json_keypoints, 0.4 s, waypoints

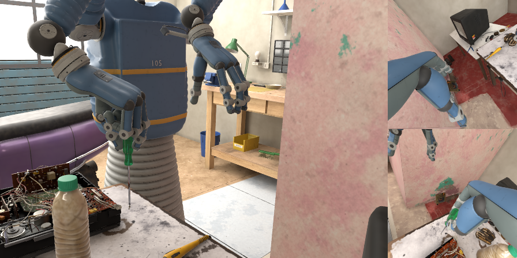R 616 -432 214, -7 17 -98, 79 61 5, 6, tips 27 53 197, 30 99 199, 11 71 102, -18 61 94. L 593 -95 285, 0 0 -100, -100 0 0, 154, tips 26 17 196, 37 -167 198, 7 -168 200, -22 -169 194. Camera 1344 -842 464, -72 64 -25, 66 75 2
{"right": {"points": [624.2, -452.8, 332.3, 605.7, -439.9, 213.7, 626.3, -424.0, 215.1], "thumb": [26.8, 53.2, 197.0], "index": [29.6, 99.4, 199.2], "middle": [11.2, 71.0, 101.7], "ring": [-18.2, 60.9, 94.4]}, "left": {"points": [593.4, -95.1, 405.4, 506.1, -94.7, 285.8, 679.7, -94.9, 285.1], "thumb": [26.4, 17.3, 196.4], "index": [37.1, -167.0, 198.5], "middle": [7.1, -167.7, 199.6], "ring": [-22.1, -168.5, 193.7]}}

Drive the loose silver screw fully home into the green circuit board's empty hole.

{"right": {"points": [580.3, -464.1, 334.7, 568.7, -444.7, 216.4, 588.1, -438.9, 217.2], "thumb": [28.0, 63.1, 194.5], "index": [30.8, 89.5, 196.6], "middle": [11.2, 71.1, 101.6], "ring": [-18.2, 60.8, 94.5]}, "left": {"points": [593.2, -94.8, 405.6, 506.1, -94.5, 285.8, 679.7, -94.6, 285.5]}}
